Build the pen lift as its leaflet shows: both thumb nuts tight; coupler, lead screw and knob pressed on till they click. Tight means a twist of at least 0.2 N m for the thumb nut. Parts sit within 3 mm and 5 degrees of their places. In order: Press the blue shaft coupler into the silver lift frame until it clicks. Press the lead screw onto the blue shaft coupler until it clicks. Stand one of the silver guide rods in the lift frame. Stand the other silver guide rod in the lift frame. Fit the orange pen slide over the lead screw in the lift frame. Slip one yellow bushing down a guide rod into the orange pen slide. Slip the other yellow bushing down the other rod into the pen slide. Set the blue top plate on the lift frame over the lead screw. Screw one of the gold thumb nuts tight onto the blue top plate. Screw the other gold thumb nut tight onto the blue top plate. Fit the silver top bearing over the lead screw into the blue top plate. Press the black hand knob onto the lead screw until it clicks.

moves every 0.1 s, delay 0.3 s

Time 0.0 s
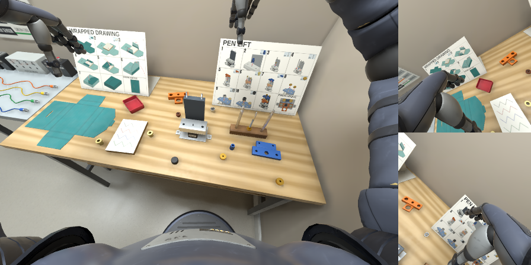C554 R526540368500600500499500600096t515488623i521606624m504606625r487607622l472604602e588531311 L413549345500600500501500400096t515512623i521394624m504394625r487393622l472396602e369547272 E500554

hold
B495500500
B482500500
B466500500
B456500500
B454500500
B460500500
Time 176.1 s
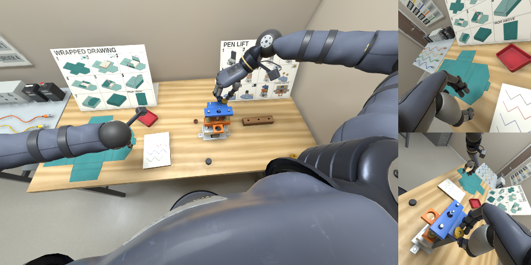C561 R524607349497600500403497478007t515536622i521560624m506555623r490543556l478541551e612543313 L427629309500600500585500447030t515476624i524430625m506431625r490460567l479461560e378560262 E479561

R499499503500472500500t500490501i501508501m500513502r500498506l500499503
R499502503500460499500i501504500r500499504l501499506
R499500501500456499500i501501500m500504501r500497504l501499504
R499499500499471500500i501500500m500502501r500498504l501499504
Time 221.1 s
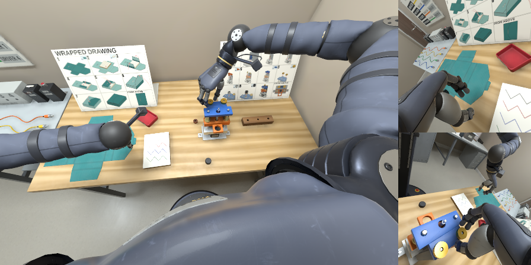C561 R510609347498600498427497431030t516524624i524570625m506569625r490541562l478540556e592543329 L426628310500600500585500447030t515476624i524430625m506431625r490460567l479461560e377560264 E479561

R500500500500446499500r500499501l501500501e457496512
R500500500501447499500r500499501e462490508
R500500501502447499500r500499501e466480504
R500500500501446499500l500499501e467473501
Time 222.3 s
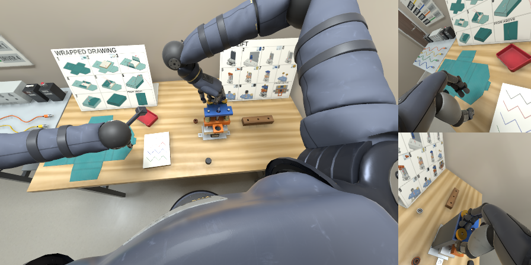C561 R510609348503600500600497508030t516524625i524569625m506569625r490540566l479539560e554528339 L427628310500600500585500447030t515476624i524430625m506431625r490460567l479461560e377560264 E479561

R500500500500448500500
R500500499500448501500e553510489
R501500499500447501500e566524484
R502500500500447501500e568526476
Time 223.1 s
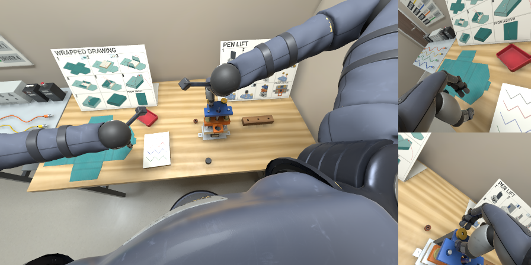C561 R510609347500600502485498599030t516524625i524569625m506569625r490540566l479539560e589530329 L426628310500600500585500447030t515476624i524430625m506431625r490460567l479461560e377560263 E479561

R500499502500483501500
hold
hold
hold
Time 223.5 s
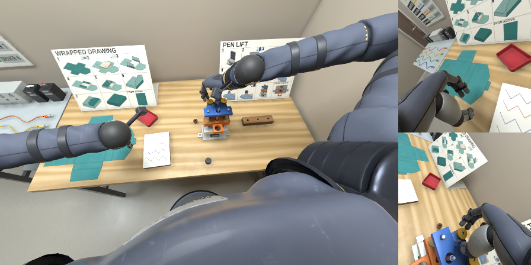C560 R510609347498600503428497569030t516524625i524569625m506569625r490540566l479539560e604532319 L426628310500600500585500447030t515476624i524430625m506431625r490460567l479461560e377560264 E479561

R500500500500500501500t499506499i500496500m500496500
hold
Rt500505500i500496500m500496500
Rt500499500i500496500m500496500
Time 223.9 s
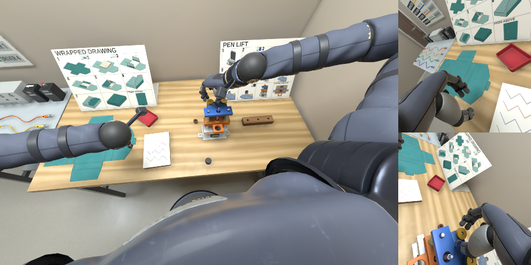C561 R510609348498600502425497566029t516524625i524568625m506569625r490540566l479539560e604532319 L427628310500600500585500447030t515476624i524430625m506431625r490460567l479461560e377560264 E479561

Ri500496500m500496500
Ri499500500m500495500
Rt500503500i500499500m500499500
Rt501512497i499495498m500497498r500500499l500501498
Rt502517496i499492498m500494497r500500497l501500497
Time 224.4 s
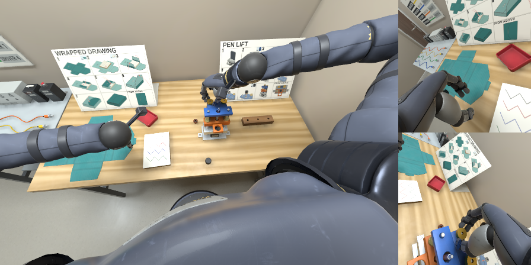C561 R510609348497600502425496566021t515527624i524563625m506563625r490540566l479539560e605533318 L427628310500600500585500447030t515476624i524430625m506431625r490460567l479461560e377560264 E479561

Rt501515496l501501497
R500500500500506500500i499492498m500493497r500500497l501501497
R499500500500519500500r500500497e495510507
R499500500500533500500l500500498e487519515
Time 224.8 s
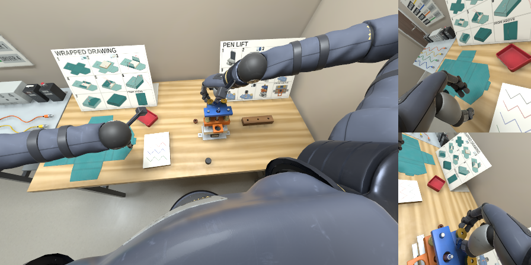C561 R510609348497600502425496566018t515530624i524562625m506562625r490540564l479539558e605533318 L426628310500600500585500447030t515476624i524430625m506431625r490460567l479461560e377560264 E479561

R500500500500545500500t502515496r500500497l500500498e475516524
R500500500500551500500t503517495i498492497m499492497l500500498
R499500500500553500500t503519494i498490497m499491496r500501497l500501498
R499500501500554499500t503521493m499490496l500501498e439494529
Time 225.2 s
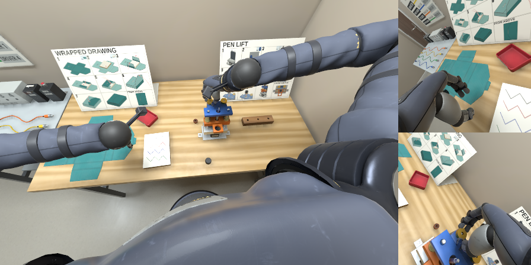C560 R510609348498600503454497589017t514530624i524562625m506562625r490540561l479540555e602537322 L426628310500600501585500447030t515476624i524430625m506431625r490460567l479461560e377560264 E479561

R499499501500554499500m500491496l500501498
R499499501500554499500r500501499e447491516
R499500501500554499500e447474508
R499499501500554499500e454473503
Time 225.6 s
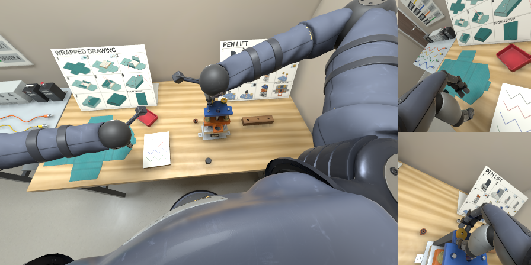C560 R510609348500600503533497594017t514529624i524561625m506561625r490541557l478541552e581537335 L427628310500600500585500447030t515476624i524430625m506431625r490460567l479461560e377560264 E479561

R499499501500554500500r499501499
R500499501500554500500
R500499501499554501500
R500500501499554501500
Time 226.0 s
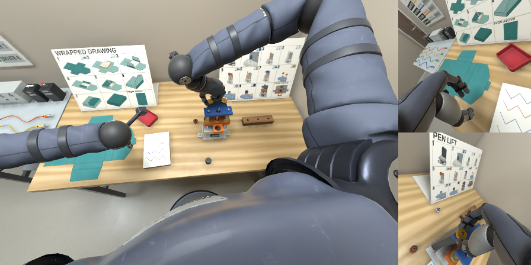C560 R510609348503600502591496540017t514530624i524561625m506562625r490542557l478541551e559531339 L427628310500600501585500447030t515476624i524430625m506431625r490460567l479461560e378560264 E479561

R500500501500554500500
R500499501500554500500
R500499501500554501500
R500499501500554502500e526505497
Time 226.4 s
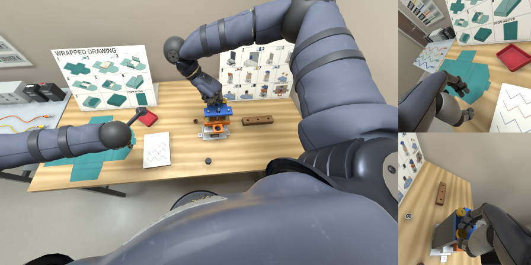C561 R510609347504600499592496460017t514530624i524562625m506562625r490542556l478541551e555536340 L427628310500600500585500447030t515476624i524430625m506431625r490460567l479461560e377560264 E479561

R500499501500554501500
R500499501500554501500
R500499501500554501500e543499488
R501499501501554501500t504520493i498489496r500501499
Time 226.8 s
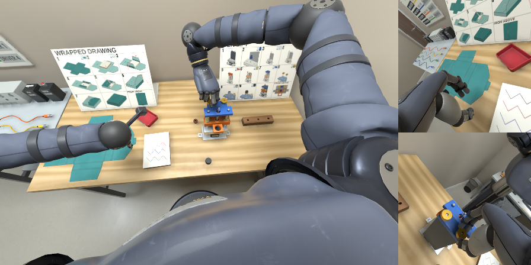C561 R510609347503600497533496406017t514530624i524562626m506562625r490542556l478541551e562540340 L427628310500600500585500447030t515476624i524430625m506431625r490460567l479461560e377560263 E479561

R500499500501554501500
R500499500501555501500
R501499501501555501500
R500499501501552502500
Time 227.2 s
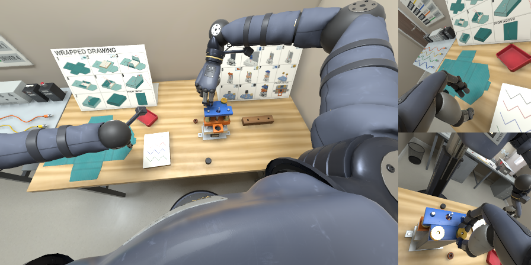C561 R510609347501600497463497407017t514530624i524562626m506562625r490542556l478541551e580540335 L427628310500600500585500447030t515476624i524430625m506431625r490460567l479461560e377560263 E479561

R500499501501545502500e531491476
R500499501501541501500t505519494i498490496m500491497
R500499501500530501500t506515496i498492497m500492497
R499498501500514501500t507517495i498491497m499491497
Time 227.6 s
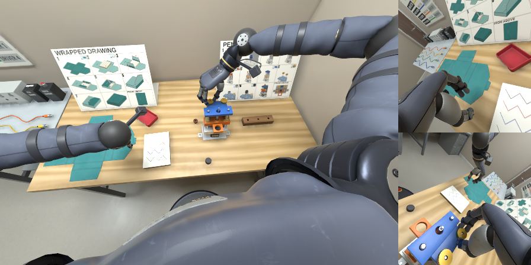C560 R510609348498600498404498471017t514530624i524561625m506562625r490543556l478541551e599540325 L426628310500600500585500447030t515476624i524430625m506431625r490460567l479461560e377560264 E479561

R499499501t509519494i497490497m499490496
Rt509521493i497489496
Rm500493497
Ri498488496
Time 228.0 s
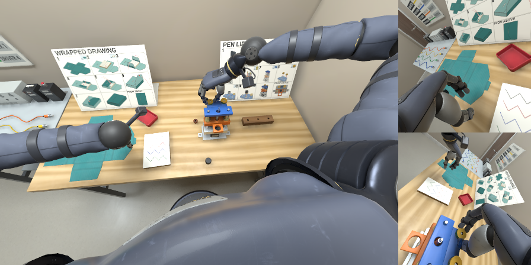C561 R510609348497600499400497505017t512530624i524562625m506560625r490543556l478541551e604536319 L426628310500600500585500447030t515476624i524430625m506431625r490460567l479461560e377560263 E479561

Rt506516495i499491497m500495498
Rt502506499i500497499m500498499
Rt500499500i500501500m500501500
R500499499500499500500t500498500i499502500m500502500e503506499
R500499499500496500500t501497500i499504500m500503500e502508500
R501500500500486500500t501497500i500505500m500504500
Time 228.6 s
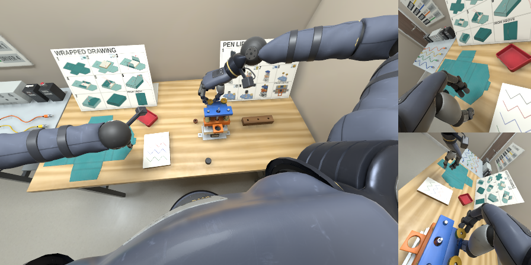C561 R510609348497600499400497505017t513529624i524562625m506560625r490543556l478541551e604536319 L426628310500600500585500447030t515476624i524430625m506431625r490460567l479461560e377560263 E479561

R500500500500473500500t502497500m500507500r500498504l500500503
R500501500500462500500t502499500r500499504l500499503
R499501500500454500500i500501500m500503500r500498507l501498506
R499500500500451500500
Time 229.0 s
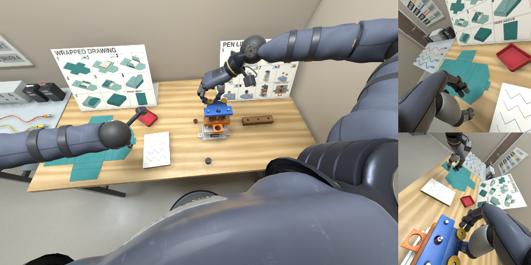C561 R510608348497600499400497499023t513526624i523565625m506563625r490543556l478541551e604538320 L427628310500600500585500447030t515476624i524430625m506431625r490460567l479461560e377560264 E479561

R499499500500454500500r500500504l500500503
R500499500500472500500r500500502l500500502
R500500500r500500502l500500502
R501500500500499500500
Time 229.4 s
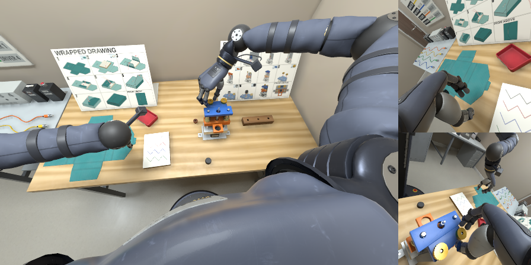C561 R510609348498600498424497435029t515524624i524568625m506569625r490540563l479539557e593542329 L426628310500600500585500447030t515476624i524430625m506431625r490460567l479461560e377560263 E479561

Rr500500501
hold
R500501500500500499500
hold
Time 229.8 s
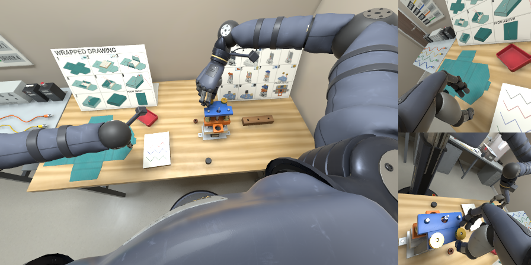C561 R510608348498600497443496418029t515525624i523569625m506569625r490540565l478539559e587542332 L427628310500600500585500447030t515476624i524430625m506431625r490460567l479461560e377560264 E479561

R500501499501500499500
hold
hold
hold
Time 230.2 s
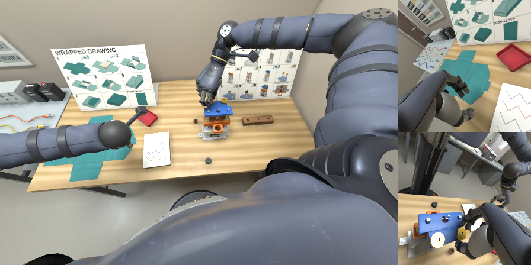C561 R510609348499600497443496418029t515525624i523569625m506569625r490541566l478539559e587542332 L427628310500600500585500447030t515476624i524430625m506431625r490460567l479461560e377560264 E479561

Rt500504500i500495500m500496500
hold
Rt500504500i500495500m500496500
Rt500504500i500495500m500496500
R500500500t500499500i500495500m500496500
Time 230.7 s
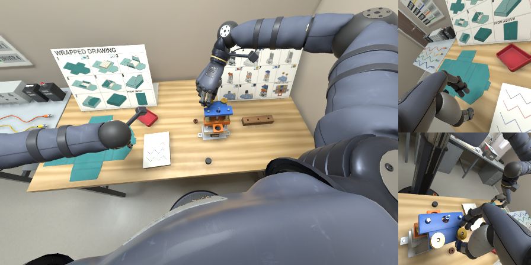C561 R510609348499600497443498418028t515525624i524568625m506568625r490541566l478539559e586542333 L427628310500600500585500447030t515476624i524430625m506431625r490460567l479461560e377560264 E479561

Ri500500499m500496500
Rt501507498i499496498m500498499
Rt502521494i498490496m500493496r500500498l501500498
Rt502525492i498487496m499490495r500500497
Rl501500497
Rr500500497
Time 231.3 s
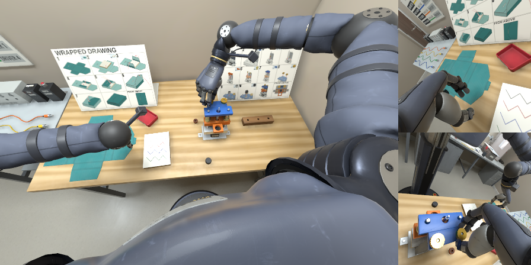C560 R510609348499600497443498418020t515527624i524563625m506562625r490541566l478539559e586542333 L427628310500600500585500447030t515476624i524430625m506431625r490460567l479461560e377560264 E479561

Ri498487496r500500497l501500498
Rl500500498
Rt502523492r500500497l500500498
hold
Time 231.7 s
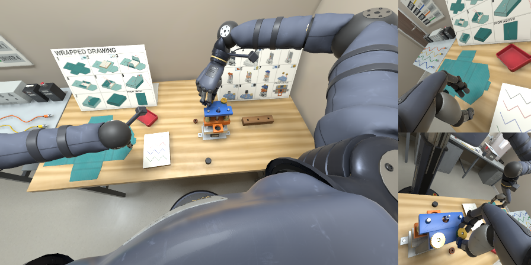C561 R510609348499600497443498418017t515530624i524562625m505562624r490540562l479539556e586542333 L427628310500600500585500447030t515476624i524430625m506431625r490460567l479461560e377560264 E479561

Rt502524491i498486495m500490496r500501497l500501498
Rt502525491l500501498
R500500500500504500500t502526490m500489495l500501498
R500500500500511500500t502527489i497484494m500488495r500501499
R500500500500516500500t502528489l500501499
R500500500500518500500r500501499e514497492
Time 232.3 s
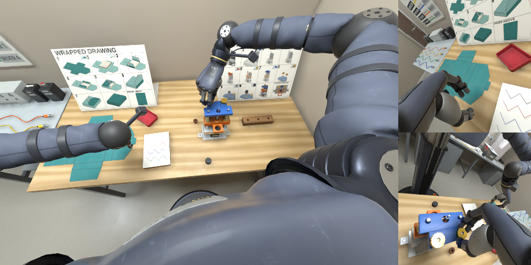C561 R510609348499600497443497418016t515530624i524562625m505562624r490541558l479540553e586542333 L427628310500600500585500447030t515476624i524430625m506431625r490460567l479461560e377560264 E479561

R499500500500514500500t505528489r499501499
R499500500501507500500
Rt508529488m500486493
Rt509531487i496485494
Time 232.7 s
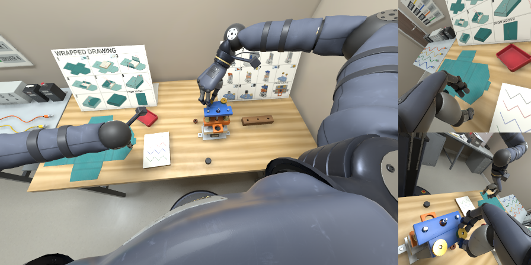C560 R510609348499600497425497434016t511531624i525560625m506562625r490542556l478542551e591542330 L426628310500600500585500447030t515476624i524430625m506431625r490460567l479461560e377560264 E479561

hold
R499500501500503500500t509531487i496484494
R499500501500508500500
R500500501500511500500
R500500501500512500500t510531486m498485493
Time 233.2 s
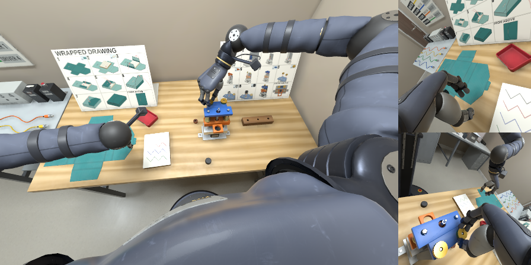C561 R510609348499600498423498437016t511531624i524560625m507562625r490543556l478542551e593542329 L426629310500600500585500447030t515476624i524430625m506431625r490460567l479461560e377560264 E479561

R499500501500510500500
Rt513531487i496484493
R499500501500502501500
hold
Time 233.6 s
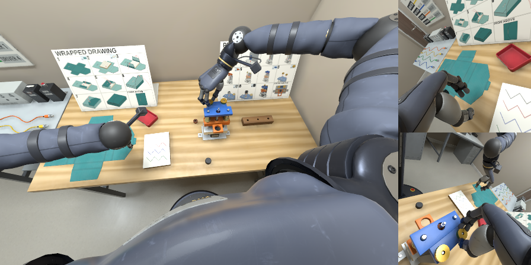C560 R510609348499600498414498448016t510531623i524560625m507563625r490543556l478542551e596542327 L426628310500600500585500447030t515476624i524430625m506431625r490460567l479461560e377560264 E479561

hold
R499500502501506500500
R499500502501511500500t514532486
R499499502500513500500
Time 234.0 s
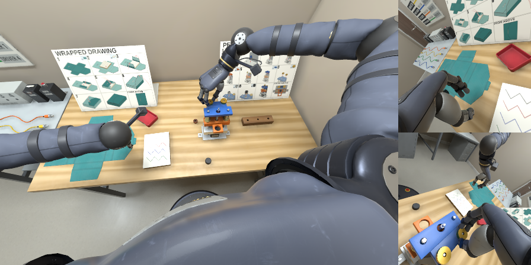C560 R510609347498600498412497452016t511531624i523560625m506562625r490543556l478542551e597542326 L426628310500600500585500447030t515476624i524430625m506431625r490460567l479461560e377560264 E479561

R499500502500513500500
R499500502500508500500
hold
hold
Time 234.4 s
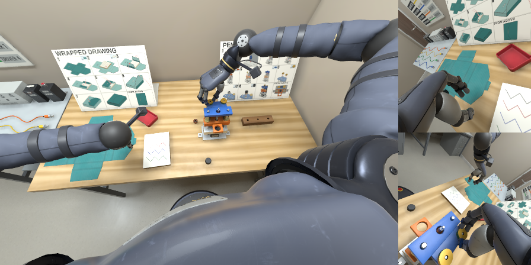C560 R510609348498600499408497461016t511531624i523560625m506562625r490543556l478542551e599541325 L426628310500600501585500447030t515476624i524430625m506431625r490460567l479461560e377560264 E479561

R499500502500506500500t515532486i497483493
R499500502500510500500
R499500503501511500500
R499500503501511500500e505494495
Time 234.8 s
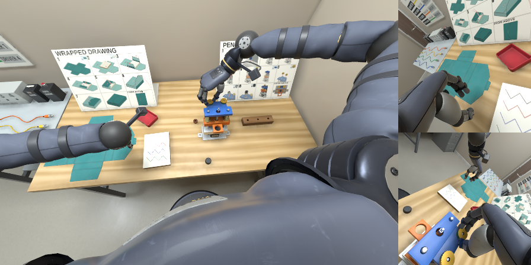C560 R510609347498600498405497469016t511531624i523560625m506562625r490543556l478542551e600541324 L426628310500600501585500447030t515476624i524430625m506431625r490460567l479461560e377560264 E479561

R499500503500508500500
Rt516532486
R500500499i497480492m499490496
Rm499493497
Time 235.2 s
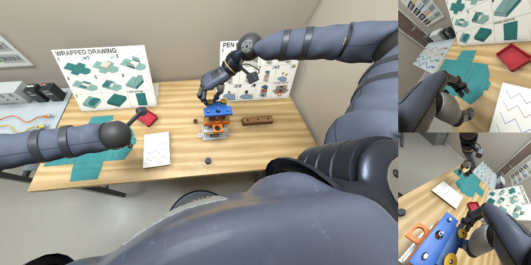C560 R510609348498600499402497483016t511530624i524560625m506562625r490543556l478542551e602540322 L426628310500600501585500447030t515476624i524430625m506431625r490460567l479461560e377560264 E479561

R501499497t509525490i497484494m500495497
R500493497t503508498i498494498m501500500
R500487497t500498500i499500499m501502500
R500483496t499497500i499501499m500503500
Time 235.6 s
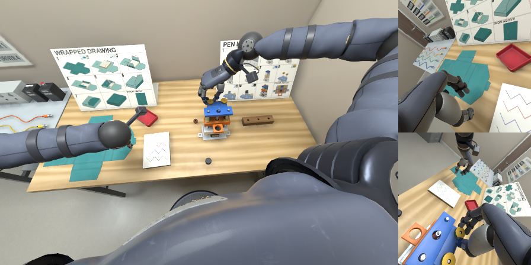C561 R510609348497600499401497485013t516531624i525562626m505555622r490543556l478542551e603539321 L426628310500600500585500447030t515476624i524430625m506431625r490460567l479461560e377560263 E479561

R501485497t499493501i500506501m500506501r500500501l500500501
R500492500t499492501i500508501m500511502r500500503l501498503
Rm500510502r500499503l501498505
Rr500498507l500499504
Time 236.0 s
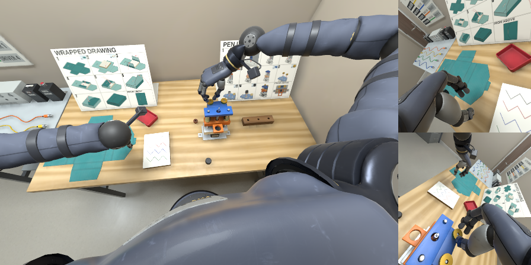C561 R510604348497600499401497486014t517531624i524562625m506557622r490543556l478542551e603538321 L427628310500600500585500447030t515476624i524430625m506431625r490460567l479461560e377560264 E479561

Rm500503501l500500502
Rr500500503l500500502
Rr500500502
R500500499m500501500r500500502l501500502
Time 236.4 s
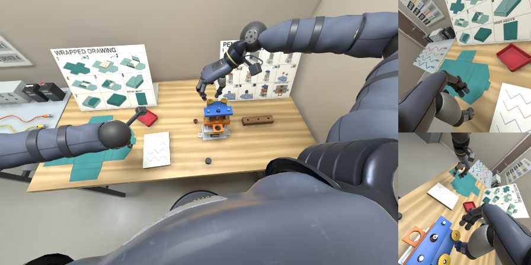C561 R510602348497600499401497486030t515523624i524570626m506568625r490542559l478540555e603537320 L426628310500600500585500447030t515476624i524430625m506431625r490460567l479461560e377560263 E479561

hold
Rl501500501
Rl500500501
hold
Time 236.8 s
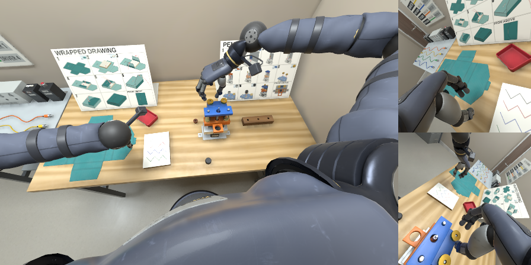C561 R510602348498600499401497486032t515523625i524570626m506570625r490540565l478540558e603537321 L427628310500600500585500447030t515476624i524430625m506431625r490460567l479461560e377560264 E479561

Rl500499501
Ri499501500m500501500
hold
R500499500500499500500i500501500
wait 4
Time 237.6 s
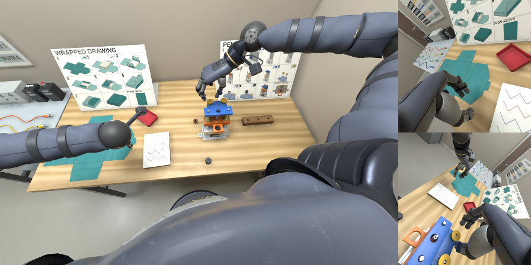C561 R510602348498600499401497485034t515523625i524571626m506571625r490540566l478539560e603537320 L427628310500600500585500447030t515476624i524430625m506431625r490460567l479461560e377560264 E479561

hold
R503497504500501500500
R508492512
R514499523500501501500
R520517531500501501500
R523534534500501501500
R521543532500501501500
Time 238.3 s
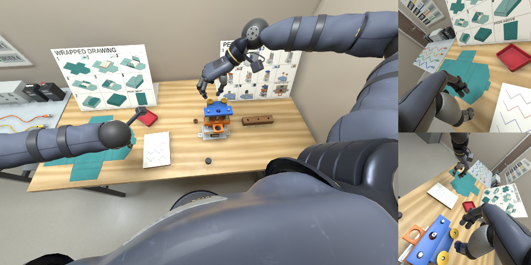C561 R511601349498600499401497486034t515523625i524571626m506571625r490540566l478539560e604537320 L427628310500600500585500447030t515476624i524430625m506431625r490460567l479461560e377560264 E479561

R518547529501501501500
R517548528501501501500
R517548526
R516549524501501501500
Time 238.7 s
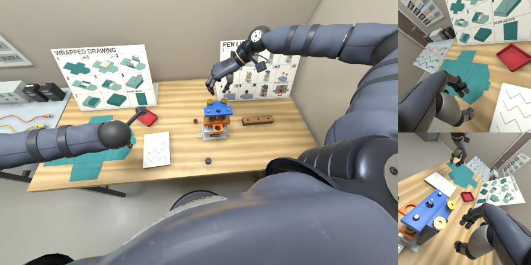C561 R521613364495600498401495487034t515523625i524571626m506571625r490540566l478539560e603544322 L426628310500600500585500447030t515476624i524430625m506431625r490460567l479461560e377560263 E479561

R513545520e484522509
R509537513
R504524507
R502510502
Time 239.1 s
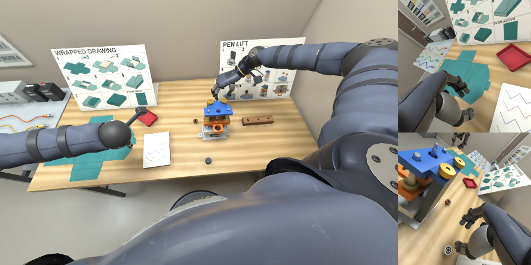C561 R527632375494600499401494488034t515523625i524571626m506571625r490540566l478539560e597554327 L427628310500600501585500447030t515476624i524430625m506431625r490460567l479461560e377560264 E479561

hold
hold
hold
R499509500500501501500
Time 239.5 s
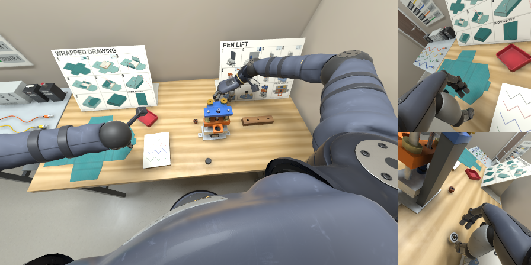C561 R531647380494600499401494489034t515523625i524571626m506571625r490540566l478539560e592561329 L427629310500600500585500447030t515476624i524430625m506431625r490460567l479461560e377560263 E479561

R499518500
R499520500
R500517500
R500511499
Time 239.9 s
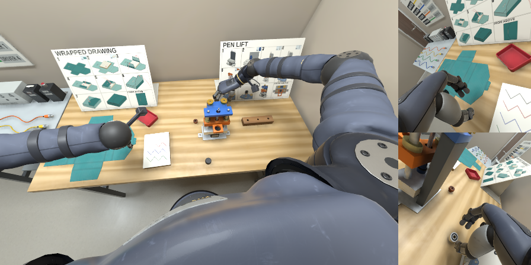C561 R531648380493600500401493489034t515523625i524571626m506571625r490540566l478539560e592562329 L427628310500600500585500447030t515476624i524430625m506431625r490460567l479461560e377560264 E479561

hold
R500499500500500500500
R500499500
Rt500505500i500495500m500496500
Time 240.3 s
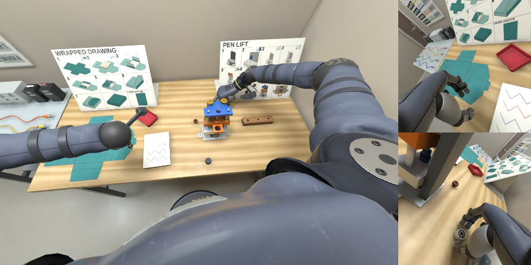C561 R531656380493600499401493490034t515523625i524571626m506571625r490540566l478539560e590566329 L427629310500600500585500447030t515476624i524430625m506431625r490460567l479461560e377560263 E479561

Ri500494500m500495500
Rt500505500i500494500m500495500
Rt500505500i500493500m500495500
Rt499505500i500494500m500495500
